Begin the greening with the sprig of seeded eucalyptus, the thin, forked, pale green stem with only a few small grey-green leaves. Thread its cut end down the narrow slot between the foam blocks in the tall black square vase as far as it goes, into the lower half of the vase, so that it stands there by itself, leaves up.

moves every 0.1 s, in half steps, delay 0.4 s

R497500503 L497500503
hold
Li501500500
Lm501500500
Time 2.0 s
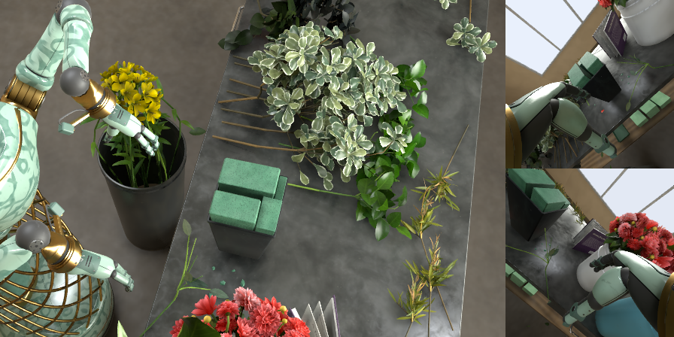C562 R451819360500600500597500477081t513490603i518589604m503590605e384795337 L458821434500600500403500523081t513510603i520411604m505411605e426788495

Li502500500m502500500
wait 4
L498502499498500499500t500499500i500501500m500501500
L502510492493496502500t500491501i500512501m500509500
L506520485486490505500t500487501i500515501m500512500
L509530475478484504500t500486501i500513500m500512500
L512536470474482505500t500488500i500511500m500512500
L513536468471480507500t500488500i500512500m500512500
L515536469469480508500t500488500i500512500m500512500
L517536469469482508500t500489500i500512500m500512500
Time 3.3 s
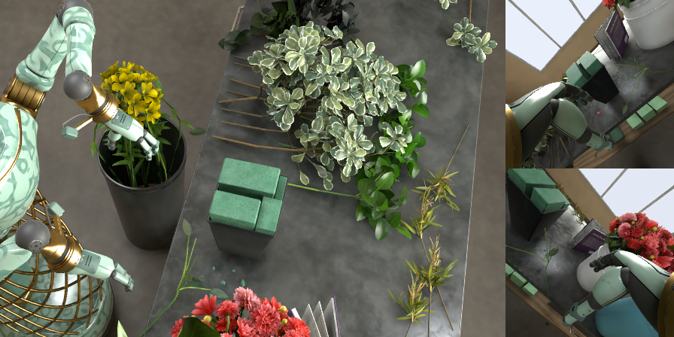C562 R451818360500600500597500477081t513490603i518589604m503590605e384795337 L459825430498599490401499516062t513498605i520426605m505422605e428789494

L517536469469482506500t500490500i500505500m500511500
L517534469469482506500t500497500i500505500m500505500
L516534471469482506500t500497500m500504500
L518534474469482508500t500497499m500502499
L518534474469482508500t501488497i499506498m500506498
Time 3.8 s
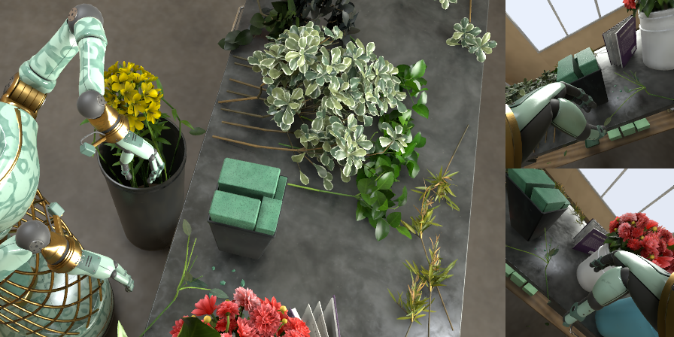C562 R451819360500600500597500477081t513490603i518589604m503590605e384795337 L464835420495592462400494499028t513482605i520442605m505440605e433793492

L518534474467482506500t500497499i500501499m500502499
L517534476467484506500t500493498i500504499m500504499
L517534476469484508500t499504501i501497501m500498501
L517534476469484508500
L517534478469484508500
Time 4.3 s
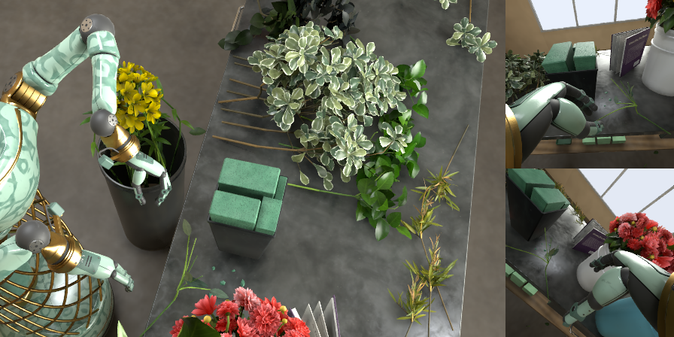C562 R451819360500600500597500477081t513490603i518589604m503590605e384795337 L469844410498577436402484485014t513473603i519447604m505446604e439798489

L516534480467484507500t500502501
L516534480467482507500
L518534480467482507500
L518534480469484508500
L516534480469486508500
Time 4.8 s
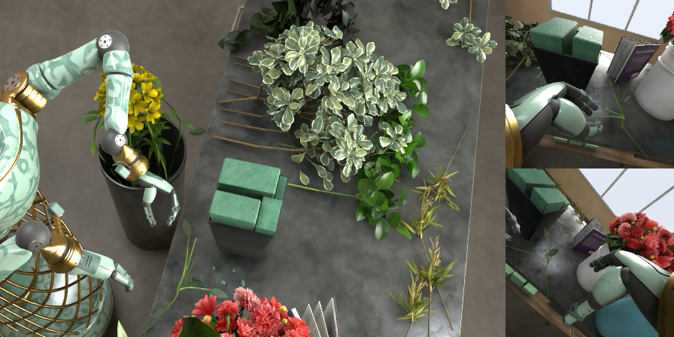C562 R451819360500600501597500477081t513490603i518589604m503590605e384795337 L475853402503555416407471478020t512477604i520445605m505444605e446809487

L517534482467484507500
L517534484469484508500
L512530487473488507500
L509526490476490506500
L508520494482490503500
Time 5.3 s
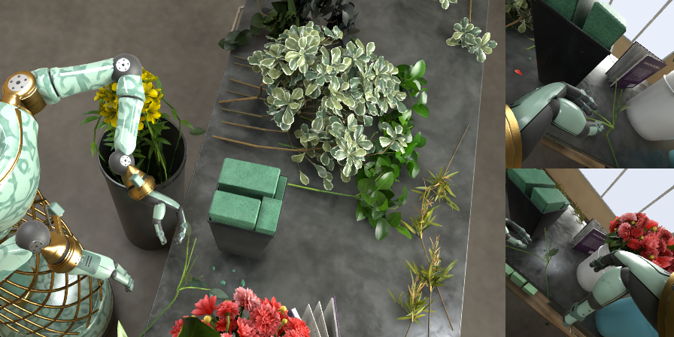C562 R451819360500600500597500477081t513490603i518589604m503590605e384795337 L481863395515525404414455475020t512477604i520445605m505444605e451826483

L505514497487494503500
hold
L499500502
hold
hold
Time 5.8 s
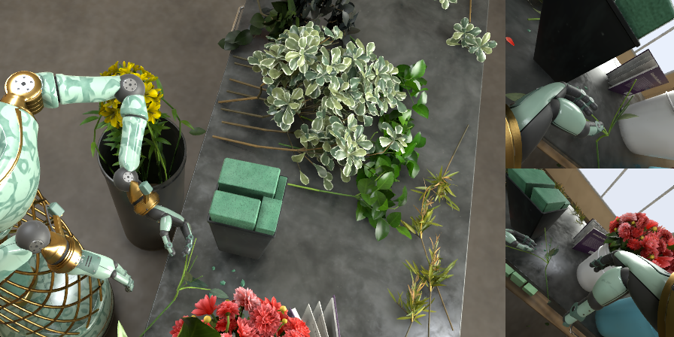C562 R451818360500600501597500477081t513490603i518589604m503590605e384795337 L484868392522509403419447477020t512477604i520445605m505444605e451839481

hold
hold
L497498503
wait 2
L500498494
L503498480500498500500
L511498461
L514496450
L510498457
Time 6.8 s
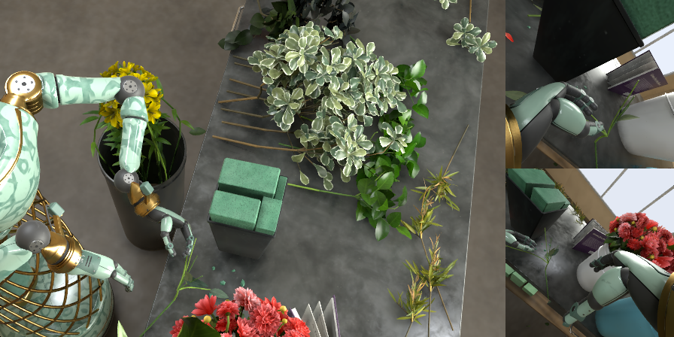C562 R451818360500600500597500477081t513490603i518589604m503590605e384795337 L484868392522509403419447477020t512477604i520445605m505444605e451839480

L506498472
L502500486
L502500494
hold
hold
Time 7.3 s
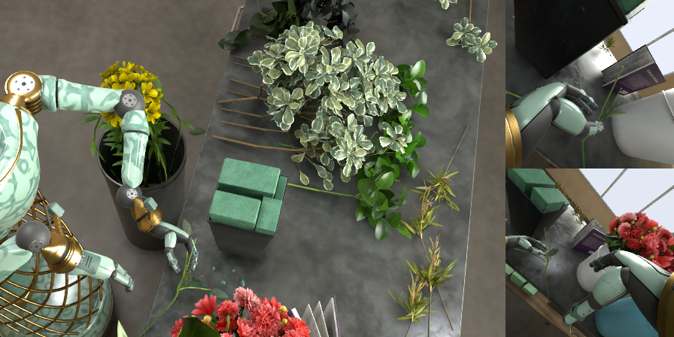C562 R451819359500600501597500477081t513490603i518589604m503590605e384795337 L487867380523509403419447476020t512477604i520445605m505444605e452839469

hold
hold
R498500501 L498500499
hold
L498500501
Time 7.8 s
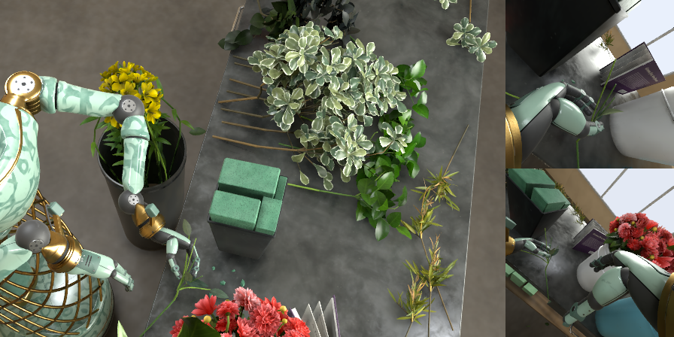C562 R451818360500600500597500477081t513490603i518589604m503590605e384795337 L488867379523509403419447476020t512477604i520445605m505444605e451839468

hold
hold
Lt500495500i500505500m500504500
hold
Lt500495500i500505500m500505500
Lt500495500i500505500m500505500
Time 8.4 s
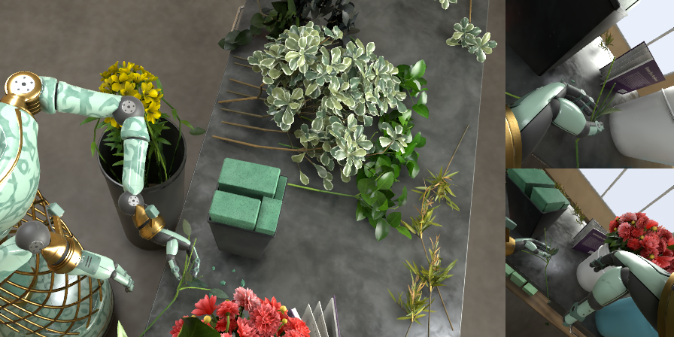C562 R451819360500600501597500477081t513490603i518589604m503590605e384795337 L488867379523509403419447476020t512477605i520445605m505444605e451839467

Lt500495500i500505500m500505500
Lt500495500i500505500m500505500
Lt500495500i500506500m500505500
Li500503500m500505500
Lt500497499i499502499m500501499
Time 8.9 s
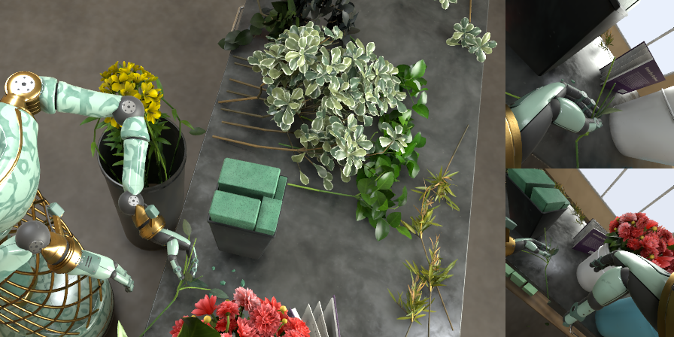C562 R451819360500600501597500477081t513490603i518589604m503590605e384795337 L488867379523509403419447476006t513470605i520452605m505451605e451839467

Lt501493497i498503498m500501498
hold
Lt501492498i499504499m500503499
Lt501493498
Lt501494498i499505498
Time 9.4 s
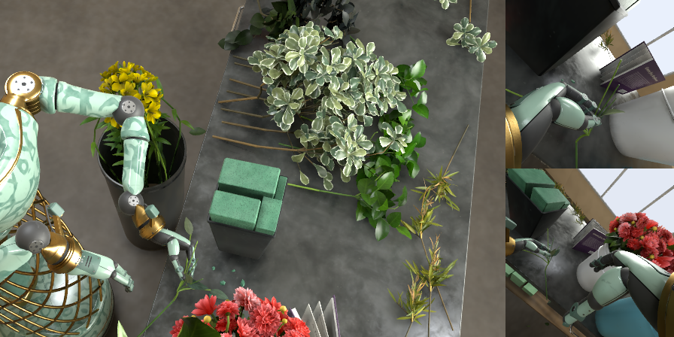C562 R451819360500600501597500477081t513490603i518589604m503590605e384795337 L488867379523509403419447476000t512467604i520455605m505455605e451839467

Lt501495498i499505498
Li499504499
L497496503m499502499
L498486508
L499472512e502490509
L491456510502504494500
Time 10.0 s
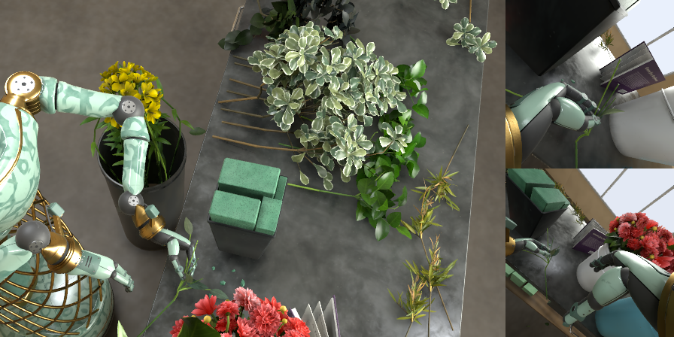C562 R451819360500600501597500477081t513490603i518589604m503590605e384795337 L488867379523509403419447476000t512467604i520455606m506455605e451839467

L476442510503508488500
L455434519507510483500
L445428526508514477500
L455420527507516473500t502493498i499504498
L470414527506518471500t502492498
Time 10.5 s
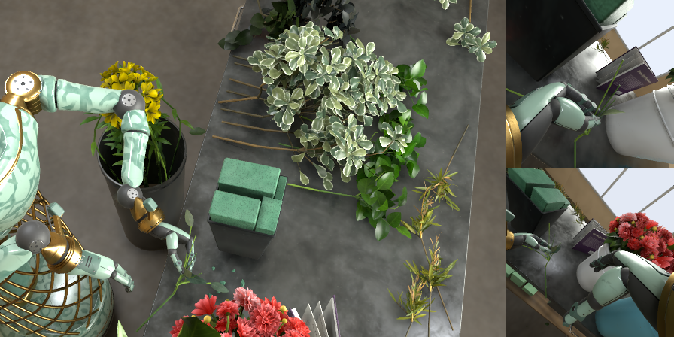C562 R451819360500600501597500477081t513490603i518589604m503590605e384795337 L485856381520510402415452478000t512467604i520455606m505455605e452834470

L477410529506520471500
L483408531504520470500
L487406532502518469500t501493498
L488404534500518469500m500503499
L492404535498518470500e471470546
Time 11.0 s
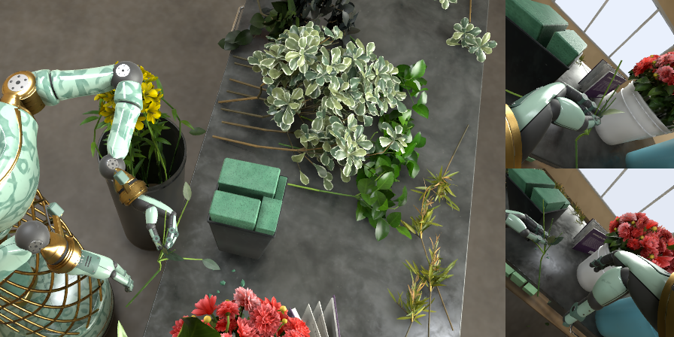C562 R451819360500600501597500477081t513490603i518589604m503590605e384795337 L475836387508513401404474489000t512467605i520455606m505455605e450818481

L498406539498516470500e470474541
L501408540500514469500e467472537
L505414541501514467500e467470528
L510420540503514468500t501494498m500502499
L512426539505512468500t501495498
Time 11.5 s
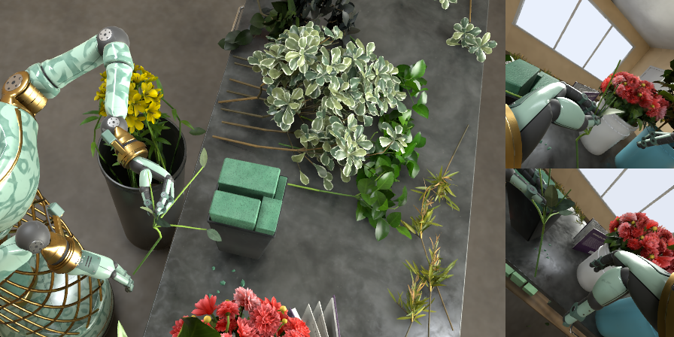C562 R451818360500600501597500477081t513490603i518589604m503590605e384795337 L473807397495514401400506506000t512467605i520455605m505455605e442807494

L514434539505512468500
L517442538509510467500i499503499
L521452537511510468500
L525462536512510470500
L529472537516510471500
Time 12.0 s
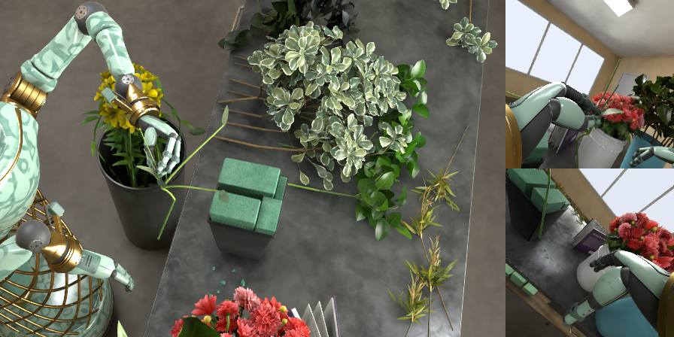C562 R451818360500600500597500477081t513490603i518589604m503590605e384795337 L476789407488520403407533518000t512467604i520455605m505455605e431796500

L530482535516508471500
L528494533515508477500
L526502528511506482500
L521506520508504488500
L513506514505502491500
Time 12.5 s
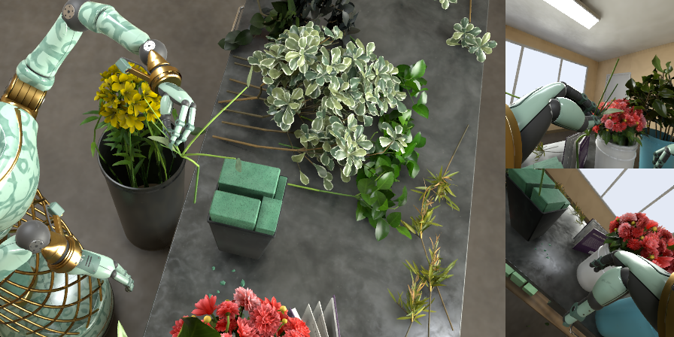C562 R451819360500600500597500477081t513490603i518589604m503590605e384795337 L484779417487536408422554532000t512467604i520455606m505455605e429791495

L504502507
hold
L496500501
hold
hold
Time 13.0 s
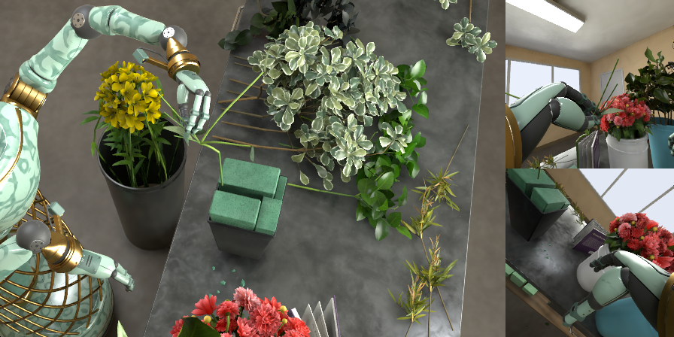C562 R451819360500600500597500477081t513490603i518589604m503590605e384795337 L490781422488544411430560539000t512467604i520455606m505455605e433793492

hold
L496502501
L494502500
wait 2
L504504501504500501500
L511506499508502502500
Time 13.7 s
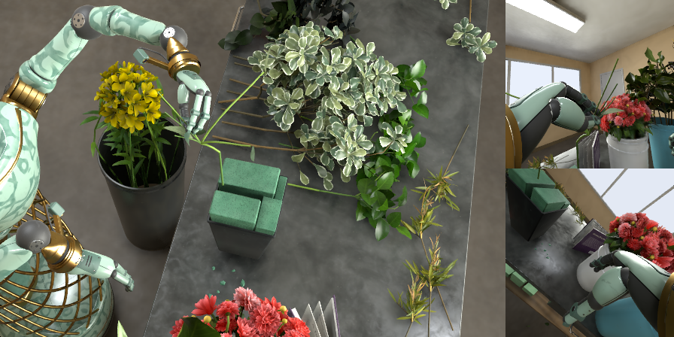C562 R451819360500600500597500477081t513490603i518589604m503590605e384795337 L490781422488544411430560539000t512467604i520455606m505455605e433793493

L509514496506502502500
L507522498504500501500
L509530498503500505500
L513536499502500507500
L519548497502500509500
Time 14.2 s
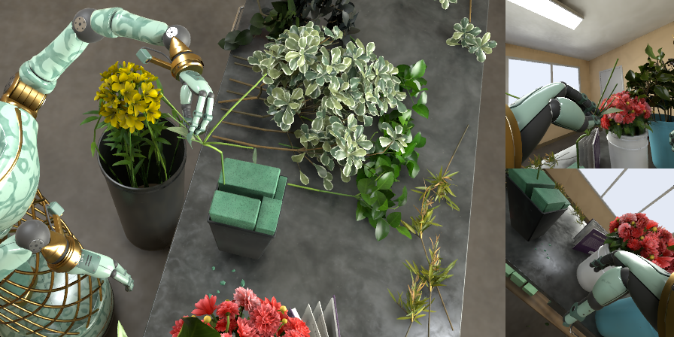C562 R451819360500600500597500477081t513490603i518589604m503590605e384795337 L492783421487547413429557542000t512467604i520455606m505455605e434793490

L526556495503500511500
L527560493503500511500
L524560494503500511500
L522560496502500509500
L522560496502498509500
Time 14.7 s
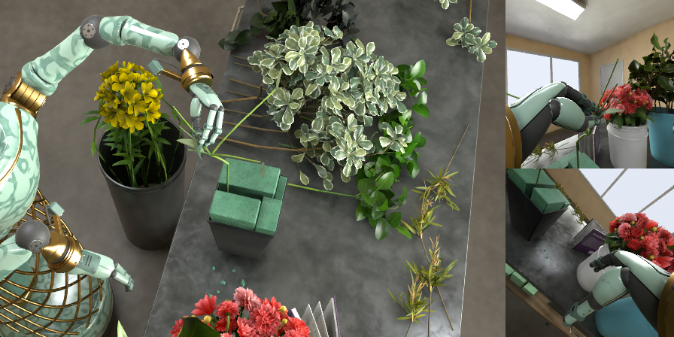C562 R451818360500600500597500477081t513490603i518589604m503590605e384795337 L498794420483548414426551543000t512467604i520455606m505455605e439797488

L520562495502498509500
L518560497502500507500
L515554498503500505500
L511546499501500504500
L505536497
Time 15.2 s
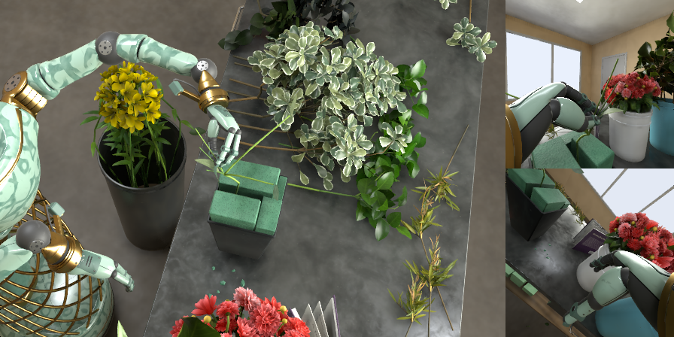C562 R451818360500600500597500477081t513490603i518589604m503590605e384795337 L505811418479548415421543544000t512467604i520455606m505455605e445806484

L502528499502498501500
L498520501502498501500
L496514501
L495508503
hold
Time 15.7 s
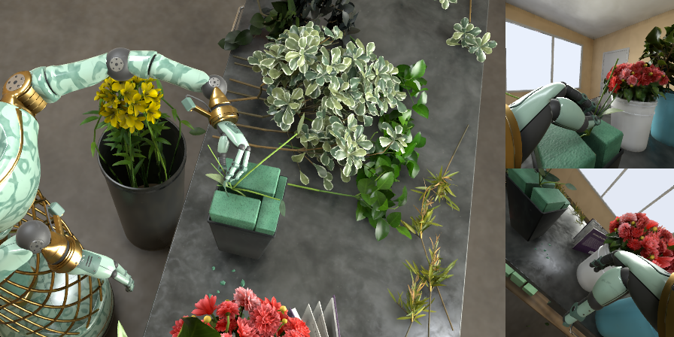C562 R451819360500600500597500477081t513490603i518589604m503590605e384795337 L509822417477548415420540544000t512467604i520455606m505455605e449813480

hold
hold
hold
hold
L491500502
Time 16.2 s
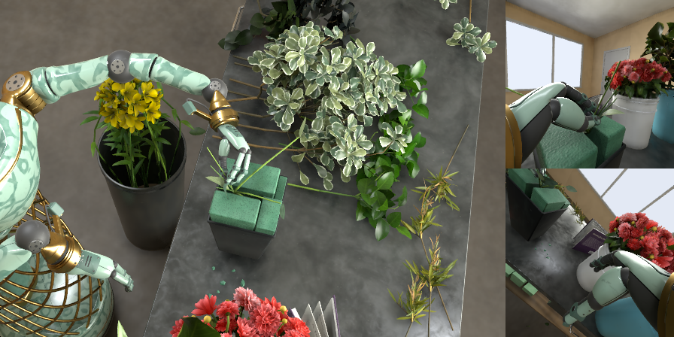C562 R451818360500600500597500477081t513490603i518589604m503590605e384795337 L510824417477548415419539544000t512467604i520455605m505455605e449814480

hold
hold
hold
Lt500498499i500501499m500502499
Lt501500500i500501500m500501500
Lt500501500i500498500m500498500
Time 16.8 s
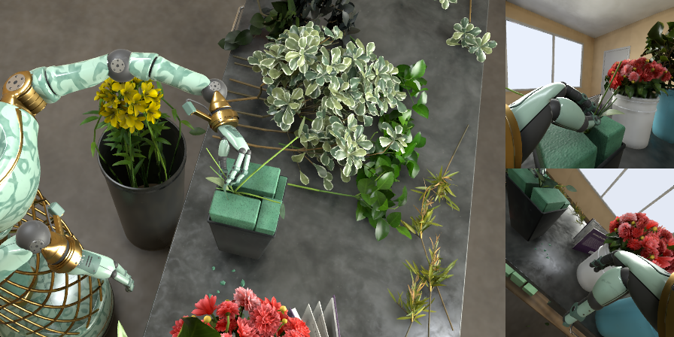C562 R451819360500600500597500477081t513490603i518589604m503590605e384795337 L509825417477548415419539544000t512467604i520455605m505455605e449814480

Lt500502500i500497500m500497500
Lt500504500i500496500m500496500
Lt500507500i500491500m500492500
Li500493500
L493500502t501504500
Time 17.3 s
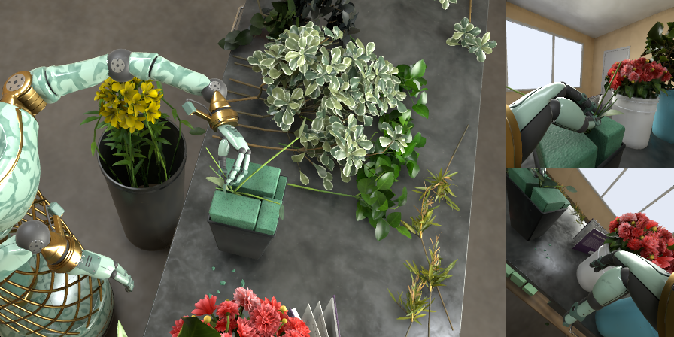C562 R451818360500600500597500477081t513490603i518589604m503590605e384795337 L509825417477548415419539544002t512469604i520454605m505453605e449814480

hold
hold
L495496509t500505500i500496500m500496500
L497490518498496499500
L500482531498492499500
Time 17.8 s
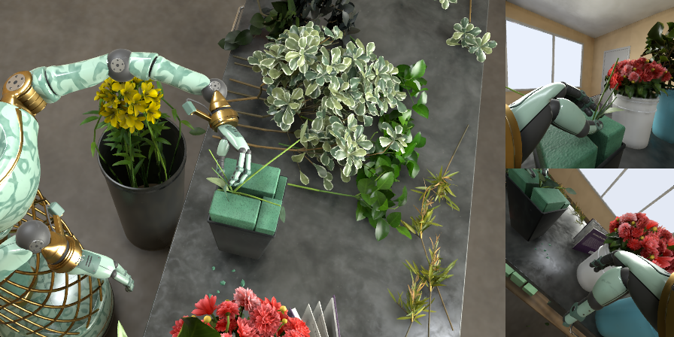C562 R451818360500600500597500477081t513490603i518589604m503590605e384795337 L509825417477548415419539544017t513475604i520446605m505446605e449814481

L502470546498490499500
L504456559498486499500t500507500i500493500m500493500
L506444568499484498500t500510500i500489500m500489500
L505444564497484497500
L502452546497486497500
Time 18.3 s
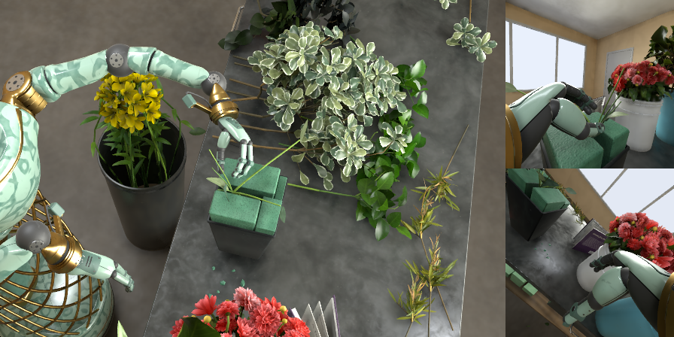C562 R451819360500600501597500477081t513490603i518589604m503590605e384795337 L511820423482547414417540540025t512480604i520442605m505442605e447811484

L499470527498490499500
L497488510
hold
R498500499
hold
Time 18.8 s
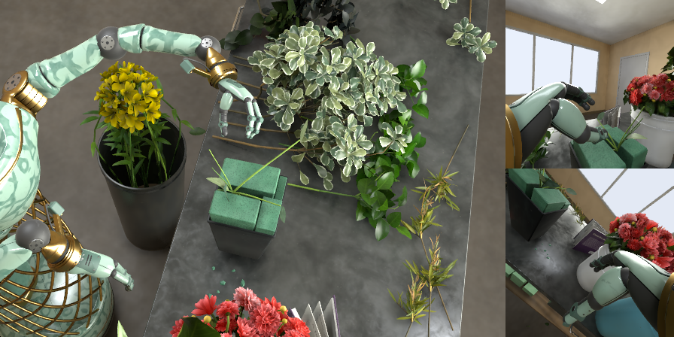C562 R451818360500600500597500477081t513490603i518589604m503590605e384795337 L514807438494546411414542528046t512489604i520431605m505431605e443806490

hold
L492500500
L492500498
hold
hold
hold
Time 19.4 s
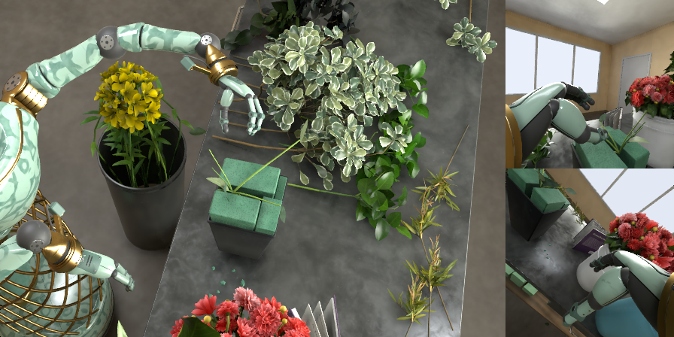C562 R451818360500600500597500477081t513490603i518589604m503590605e384795337 L514807438494546411413542527046t512490604i520431605m505431605e443806490

hold
hold
hold
hold
hold
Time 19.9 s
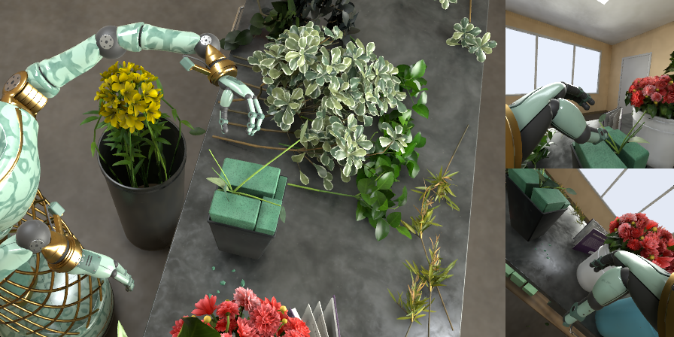C562 R451818360500600500597500477081t513490603i518589604m503590605e384795337 L514807437494546411413542527046t512490604i520431605m505431605e443806490

L494500500
hold
hold
hold
hold
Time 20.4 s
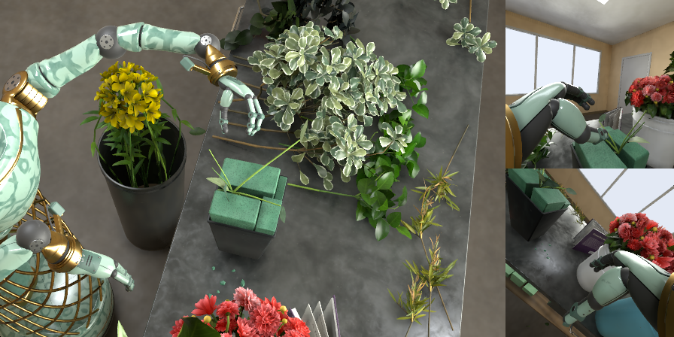C562 R451818360500600500597500477081t513490603i518589604m503590605e384795337 L514807437494546411413542527046t512490604i520431605m505431605e443806490

done
